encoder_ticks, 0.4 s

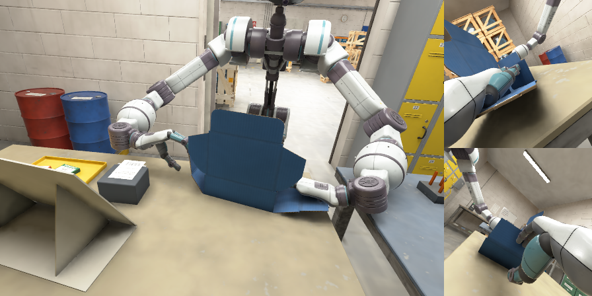R joints 61 46 -40 74 144 -74 -94, 714 -217 83, 3 77 -64, 2 64 77, 71, tips 21 12 153, 30 104 154, 6 104 155. L joints 67 41 -52 72 126 -72 -87, 708 164 -19, -9 -50 -86, 1 86 -51, 34, tips 72 -128 91, 37 -179 117, 4 -186 129. Torso joints 459. Base. Camera 1394 98 498, -87 -23 -44, -28 96 6
2744,2566,1591,2890,3685,1209,974,71,21,12,153,30,104,154,6,104,155,2812,2514,1461,2866,3479,1234,1056,34,72,-128,91,37,-179,117,4,-186,129,459,0,0,2048

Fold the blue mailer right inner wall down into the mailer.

2715,2495,1641,2875,3686,1208,969,73,21,11,153,30,105,154,6,105,155,2818,2510,1445,2857,3460,1238,1075,18,71,-128,91,40,-173,123,1,-182,133,459,0,0,2048
